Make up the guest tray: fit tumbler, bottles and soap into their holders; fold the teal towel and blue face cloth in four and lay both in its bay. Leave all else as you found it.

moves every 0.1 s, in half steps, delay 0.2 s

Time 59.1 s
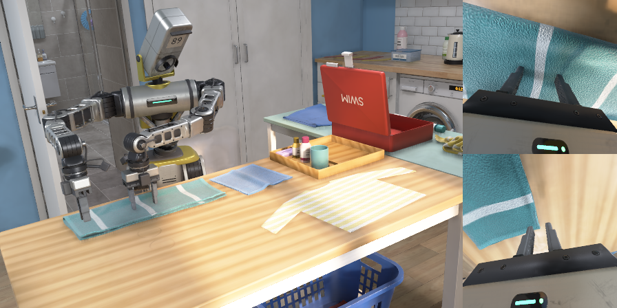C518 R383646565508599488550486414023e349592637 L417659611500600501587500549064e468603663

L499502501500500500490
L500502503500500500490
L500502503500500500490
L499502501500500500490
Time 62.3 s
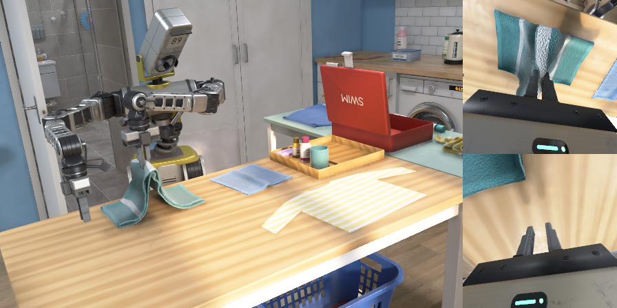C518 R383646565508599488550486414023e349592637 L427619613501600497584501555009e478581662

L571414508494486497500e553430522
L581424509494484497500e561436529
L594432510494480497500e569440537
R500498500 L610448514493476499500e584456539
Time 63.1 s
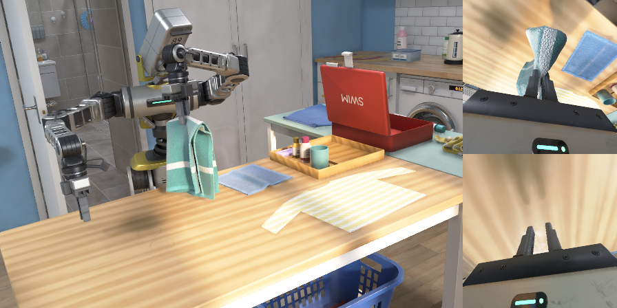C518 R383646565508599488550486414023e349592637 L468591618505599488566505575009e510559676

L625478518494474500500e570502551
L625476518494474500500e562502551
L627478519494476500500e553494557
L627480519494476500500e548492558
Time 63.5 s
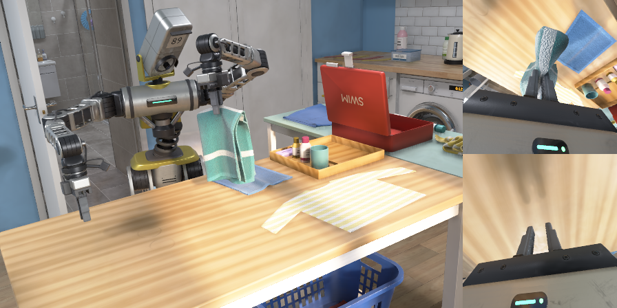C518 R383646565508599488550486414023e349592637 L495587622507599486551509586009e525559688

L625480520494474500500e542500552
L625482523493474499500e539508547
L627484525491476498500e536512547
L627488527491476498500e532512545
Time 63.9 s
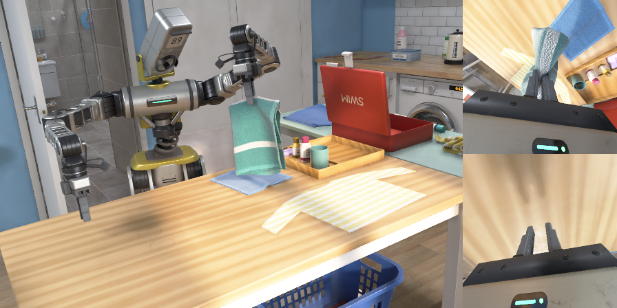C518 R383646565508599488550486414023e349592637 L519583626509598483537512592009e535559699

L626490532491476498500e529512540
L626490532491476498500e524512539
L626490532491476498500e518510533
L624492533490476496500e515506528
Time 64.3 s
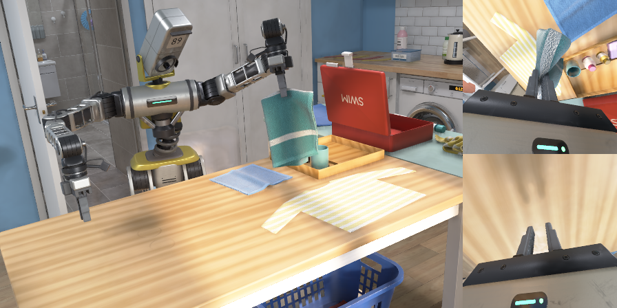C518 R383646565508599488550486414023e349592637 L549580633514597479519518596009e541562708

L623492535490476496500
L622496536491476498500
L618502541491478498500
L611510542491480495500
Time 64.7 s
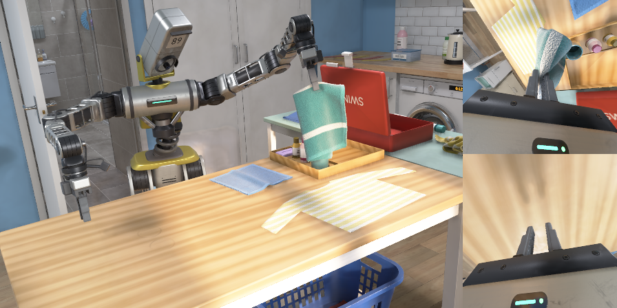C518 R383646565508599488550486414023e349592637 L576579641519595475503525597009e544563713

L604516544491482495500
L598520547493484496500
L595520547493484496500
L591524546493486496500
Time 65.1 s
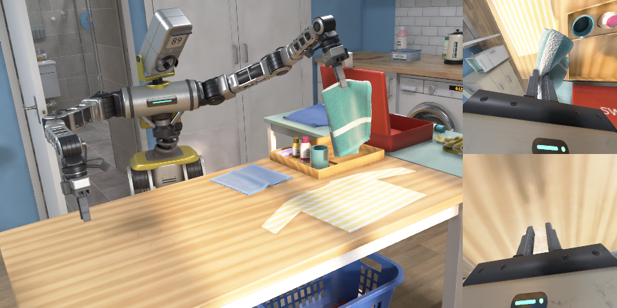C518 R383646565508599488550486414023e349592637 L599582651525593473492530595009e545566715

L581528542493488496500
L559530530496492499500
L536528517
L514516505
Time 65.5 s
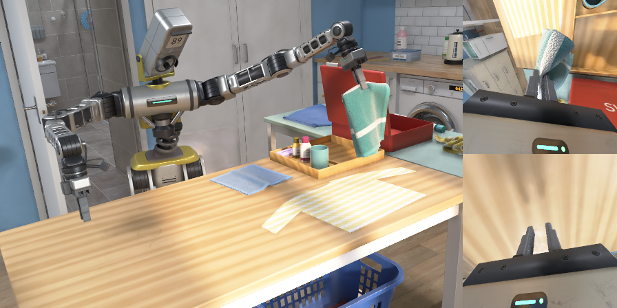C518 R383646565508599488550486414023e349592637 L615587660529591471485534593009e545567712

L504506501
L500500500499498499500
L500498500
hold
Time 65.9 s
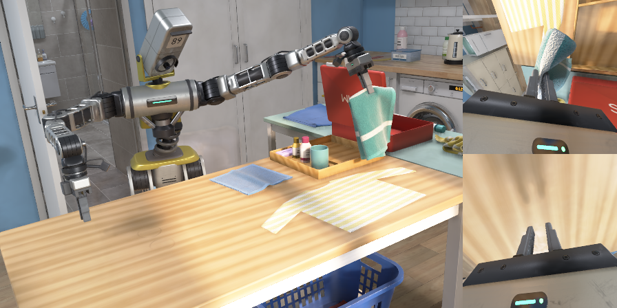C518 R383646565508599488550486414023e349592637 L618591661529591471485534593009e545568712

hold
hold
L499500499499498501500
hold
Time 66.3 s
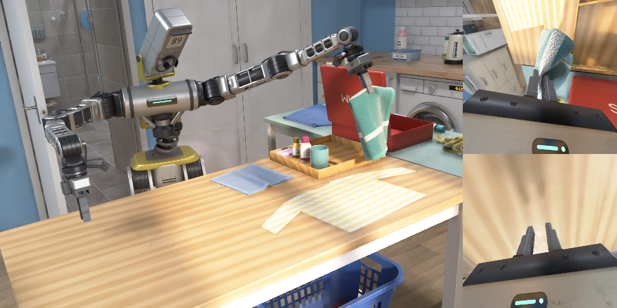C518 R383646565508599488550486414023e349592637 L618591661530591471485534593009e545568712

hold
hold
hold
hold
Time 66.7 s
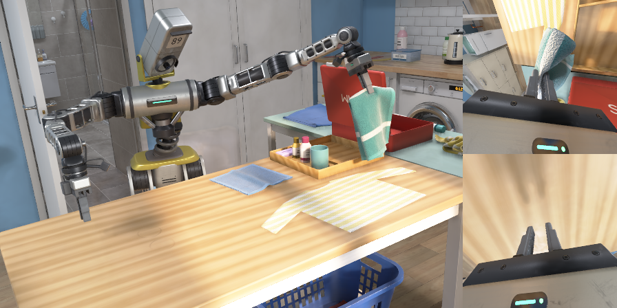C518 R383646565508599488550486414023e349592637 L618591661529591471484534593009e545568712

hold
hold
hold
hold
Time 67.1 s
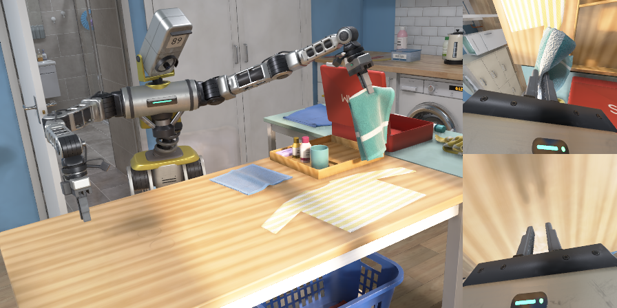C518 R383646565508599488550486414023e349592637 L618591661529591471484534593009e545568712

hold
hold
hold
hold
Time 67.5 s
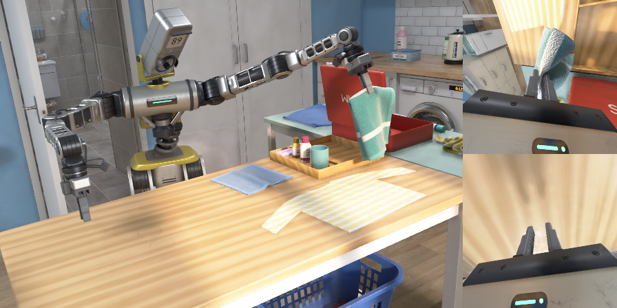C518 R383646565508599488550486414023e349592637 L618591661529591471484534593009e545568712

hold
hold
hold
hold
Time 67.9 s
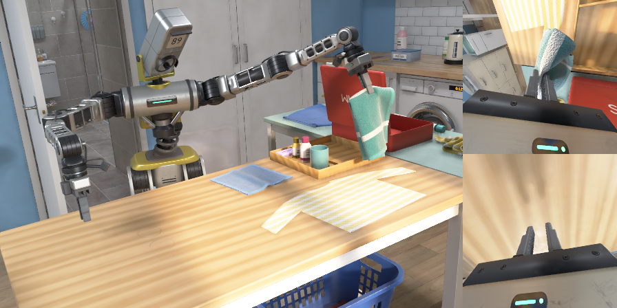C518 R383646565508599488550486414023e349592637 L618591661529591471484534593009e545568712

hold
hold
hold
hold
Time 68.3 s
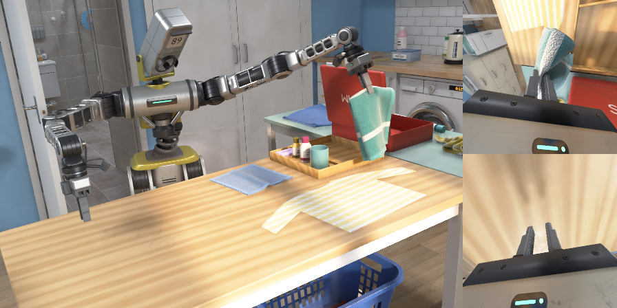C518 R383646565508599488550486414023e349592637 L618591661529591471484534593009e545568712

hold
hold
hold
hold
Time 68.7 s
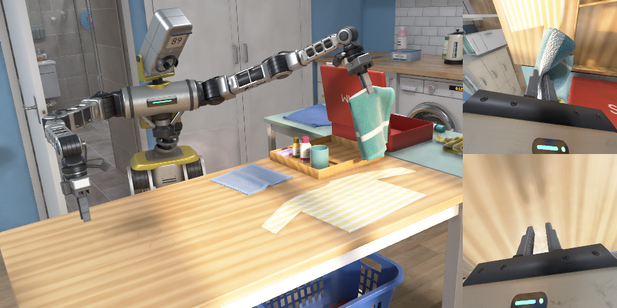C518 R383646565508599488550486414023e349592637 L618591661529591471484534593009e545568712

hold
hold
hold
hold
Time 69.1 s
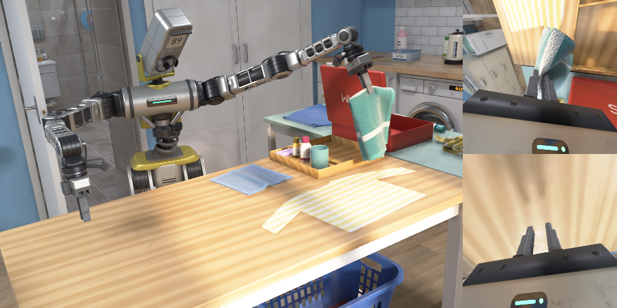C518 R383646565508599488550486414023e349592637 L618591661529591471484534593009e545568712

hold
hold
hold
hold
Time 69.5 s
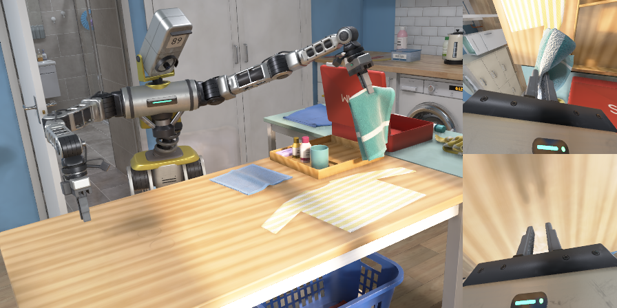C518 R383646565508599488550486414023e349592637 L618591661529591471484534593009e545568712

L501526501
L502552504
L494562519500498503500e530542571
L481556532500496506500
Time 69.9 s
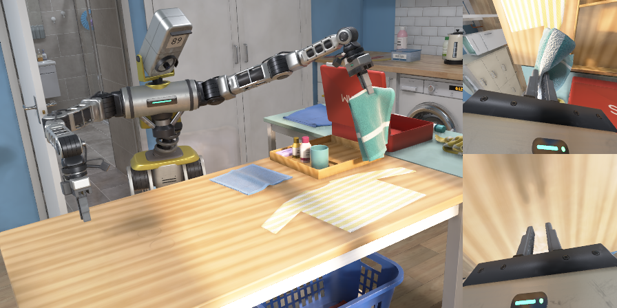C518 R383646565508599488550486414023e349592637 L618596661530591471484534593009e548573717

L469544551500494508500
L463532567502492513500
L459526571500492511500
L459528571499492510500
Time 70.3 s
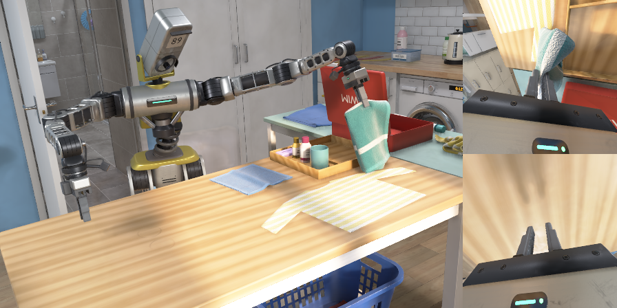C518 R383646565508599488550486414023e349592637 L614605669527592473480533592008e553582735

L460534570498492511500
L460536570496492510500
L462540568495492509500
L463544564493492507500e476556570
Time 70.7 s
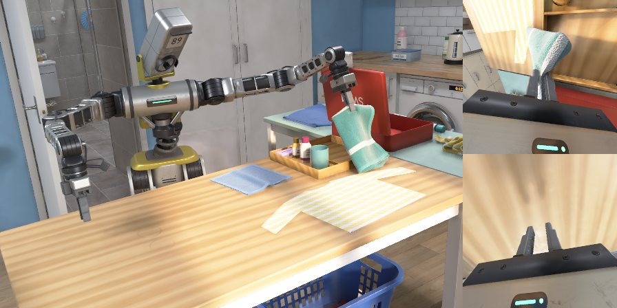C518 R383646565508599488550486414023e349592637 L605612685521594473473532591008e551592752

L463548561493490507500e470556568
L466550558492490506500e466556564
L468554558492492503500e459556563
L470556556492492500500
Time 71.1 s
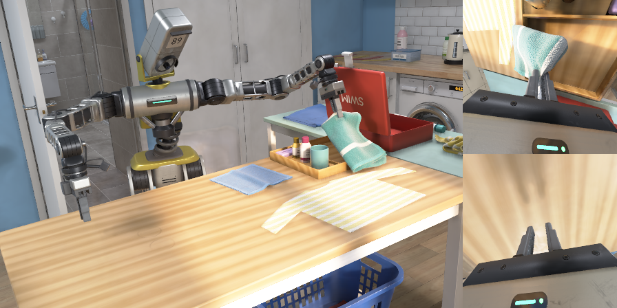C518 R383646565508599488550486414023e349592637 L597622698519593470466535587008e545604767

L470558554490492499500
L470560554490492499500
L469560551489494498500e434554551
L471560549489494498500e430554544
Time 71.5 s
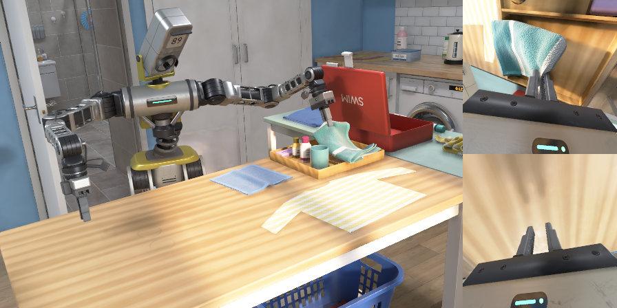C518 R383646565508599488550486414023e349592637 L590634710521591464462541583008e533616781

L475558545490496496500e432548535
L478552539490498496500e436540528
L481542532491500498500
L487532523494500497500
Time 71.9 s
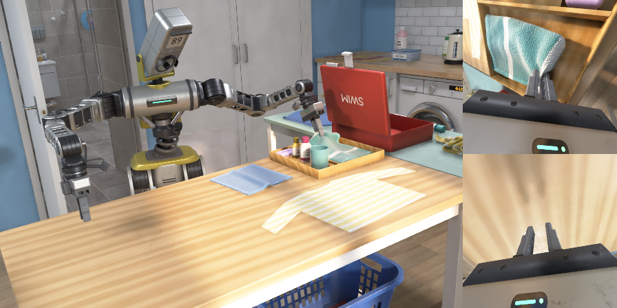C518 R383646565508599488550486414023e349592637 L584647721524587458461548578008e519626789

L492518512
hold
hold
hold
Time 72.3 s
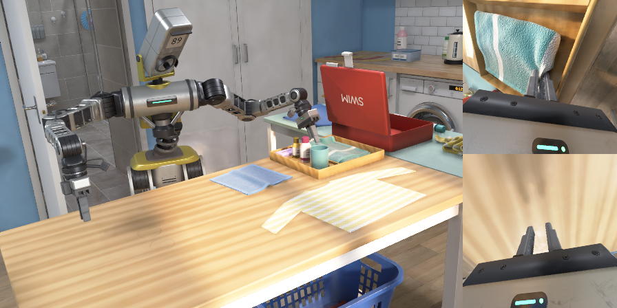C518 R383646565508599488550486414023e349592637 L582653725526586455462552577008e513629791

L501500501499500499520
hold
hold
hold
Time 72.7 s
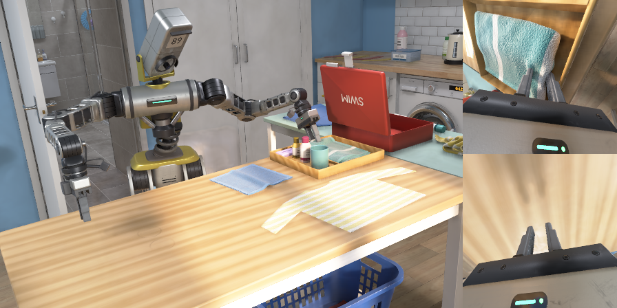C518 R383646565508599488550486414023e349592637 L582653725526585455462552576028e513629791

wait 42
R518502522500502500500 L489470512
R534502545501504501500 L475444521503504500500
R542502555 L459442509513522498500e510474509
R542502555500504500503e479492508 L448456485525544496500e530466500
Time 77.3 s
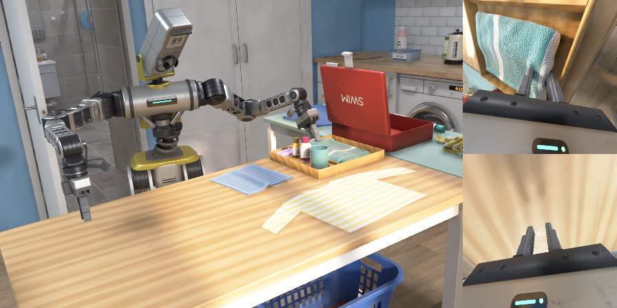C518 R386646568507599488549486414023e346592638 L580649726526585455462552577028e512627793

R545504555500504500500 L441466467534558496500e545454495
R545502558503504500500 L436470457535562494500e555448488
R545502558503504500500 L437472456535562494500e557436485
R545502558503504500500 L437476456535562494500e559424481
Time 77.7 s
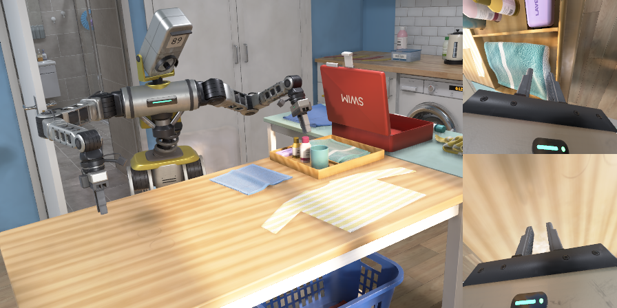C518 R396647582506599488546487412026e342591640 L567638721514593467498533594028e521618792

R546502559501504499500 L436482454531564493500e555422472
R546504559500504500500 L436486449524566495500e552440464
R546504559501504501500 L434492445517568496500e550466451
R546504559 L434496442511570500500
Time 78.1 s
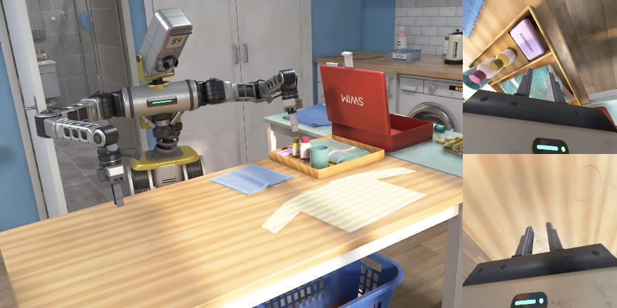C518 R406647595506599488543487411026e342590640 L553634711508599485544510589028e533603786

R545502558503504500500 L435500440508570500500
R545502558503504500503 L435504440507570498500
R546504559503504500500 L435506438507572498500
R546504559500504500500 L435506438508572500500
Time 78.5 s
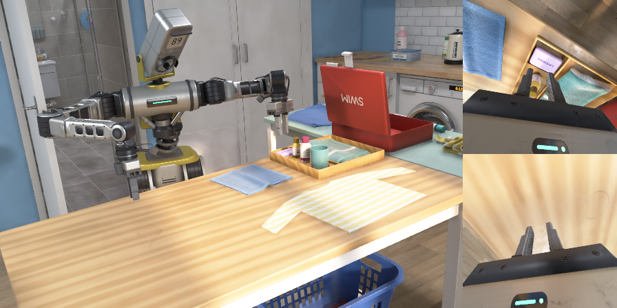C518 R416648607505599490541488409029e346590638 L539634698503599490583503555028e543598773

R545502558500504500500 L437506439508570500500
R545502558503504500500 L435506440506570500500
R548504558503504500500 L435508443506570500500
R546504559 L434512445507570498500
